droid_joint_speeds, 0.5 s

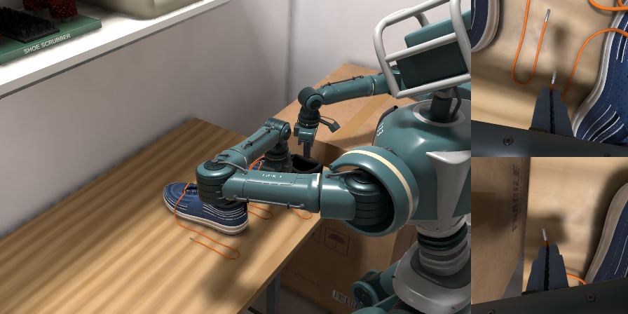R joints 77 36 -86 100 79 -89 36, 455 -133 48, 0 -1 -100, -48 88 -1, 2. L joints 85 32 -95 110 83 -84 -84, 400 89 60, 1 0 -100, 29 -96 0, 2. Torso joints 372. Base. Camera -278 889 919, 59 -56 -57, -70 -71 -3

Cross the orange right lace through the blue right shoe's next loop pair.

[0.30, 0.10, 0.12, -0.11, 0.28, -0.25, -0.84, 1.00, 0.32, 0.07, 0.20, -0.21, 0.37, -0.27, 1.43, 1.00, -0.004, 0.000, 0.000, 0.000]
